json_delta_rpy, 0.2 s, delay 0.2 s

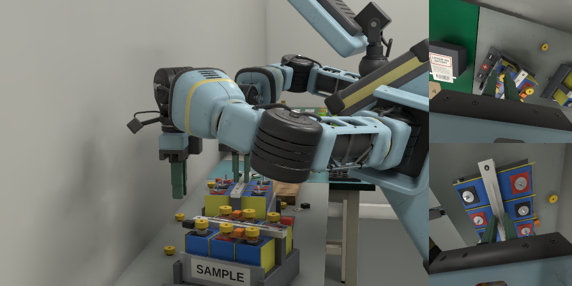R 465 8 134, 0 0 -100, 98 17 0, 16. L 456 404 203, 0 0 -100, 18 -98 0, 16. Base. Camera -34 1432 511, 37 -91 -18, -93 -37 -2

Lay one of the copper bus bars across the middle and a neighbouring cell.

{"right": {"position": {"x": 14.9, "y": -9.3, "z": 17.5}, "rotation": {"roll": 0.0, "pitch": 0.1, "yaw": 2.3}}}
